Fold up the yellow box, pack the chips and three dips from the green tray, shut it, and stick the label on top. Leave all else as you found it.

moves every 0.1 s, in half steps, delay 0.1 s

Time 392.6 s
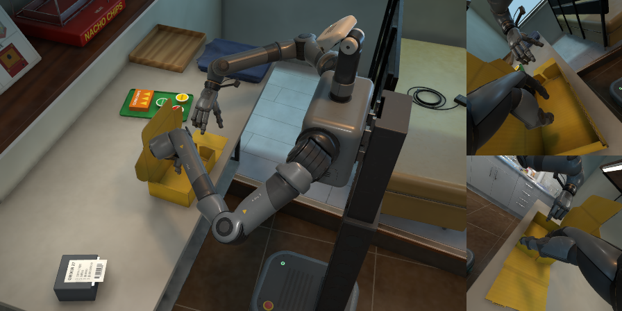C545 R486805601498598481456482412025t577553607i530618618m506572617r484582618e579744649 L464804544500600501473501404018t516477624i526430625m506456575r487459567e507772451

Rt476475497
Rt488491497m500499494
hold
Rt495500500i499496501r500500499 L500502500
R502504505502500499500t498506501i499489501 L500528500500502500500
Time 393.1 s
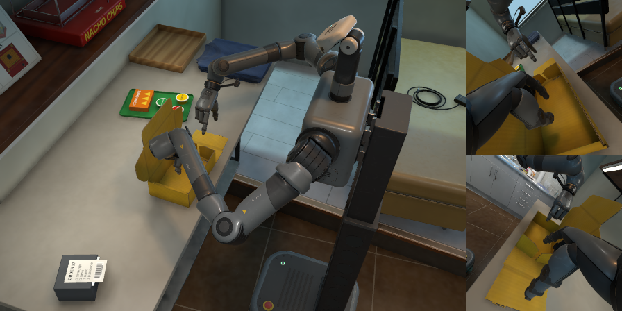C545 R486805601498598481456482412071t518487622i529605624m506544576r487540567e579744649 L464804544500600501473501404018t516477624i526430625m506456575r487459567e507772451

R503510512504498498500t500512502i499485500 L497566499500504500500
R505514515504498498500t500513501i499487497 L499588498500504500500
R503514516504500498500t500511501i499488490 L499590498
R504514518503500497500i499489486 L499570498
R506512517503498497500i500496493 L502550499
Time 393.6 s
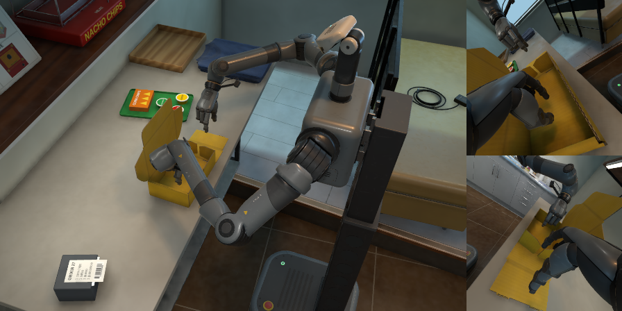C545 R486808604499599484457485411048t517500625i527586621m506544575r487540567e579744649 L463820544500600501471501404018t516477624i526430625m506456575r487459567e510776453

R507512515505498498500t500501496i500498494 L500534500
R505512515t500505492 L502528499
R504512518504500498500t500510485 L502524499
R502516519504500498500t500511495i499495499m500500499
R498522514504498498500t500497501i500499500m500501500 L501524497
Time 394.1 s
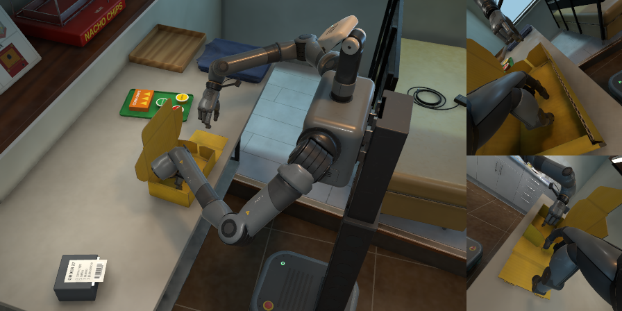C545 R488811609501599487457489410035t517510617i527579610m506544575r487540567e579745649 L463827544499600501471501404018t517478623i526430625m506456575r487459567e511778454

R496528511t500499498m500500501e495502498
R497532508502500499500t500500494i500502500m500500501 Lt500499500i500499499
R498534505
R497536503t500502496 L501524497i500499500
R498536505
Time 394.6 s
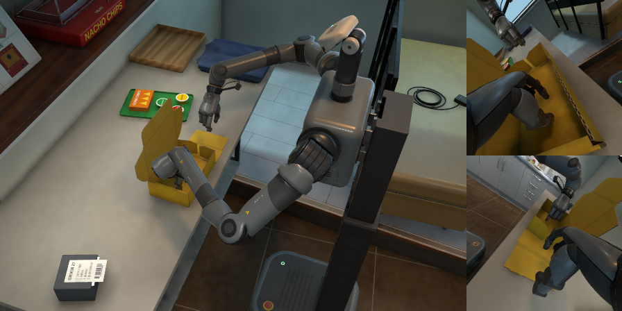C545 R489818612502599489458491410031t517513611i527578610m506544575r487540567e579746648 L463827544499600500471500404018t517478623i526430624m506456575r487459567e511778454

R498536505 Lt501495500i500504500m500500499r500500498
R497538503 L501524497501500497500t501491499i499508499m500500497r500500497
R497538503 Lt501490498i499509498
R498536505 Lm500500497r500500497
R497526503 Lt501494500i500501500m500500497r500500497
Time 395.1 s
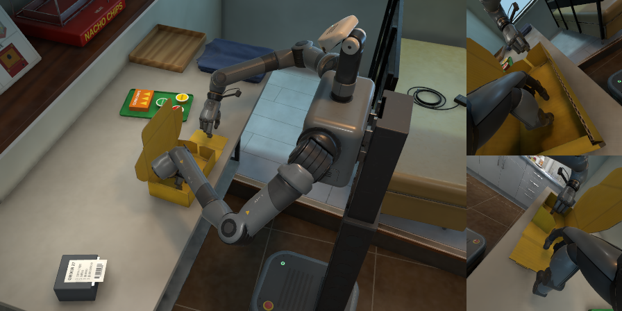C545 R489826612502599489458491410030t517514609i527578610m506544575r487540567e577751646 L463827544499600500471500404016t516477623i525433624m506456573r487459565e511778454

Lt500503501i501491502m500500503r500500503
Lt500504502
R496502502 Lt500504502i501492502m500500504
Li501493502
Lt501503501i501494501
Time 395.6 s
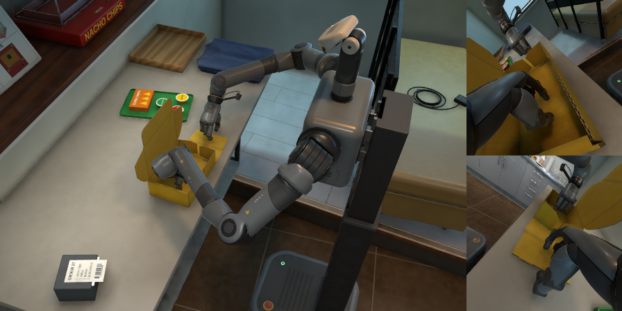C545 R489830613502599489458491410030t517514609i527578610m506544575r487540567e577753646 L463827544499600500471499404016t516477623i525433624m506456574r487459566e511778454

Li501494501
R491502500 Li501494501
Li500494501
hold
hold
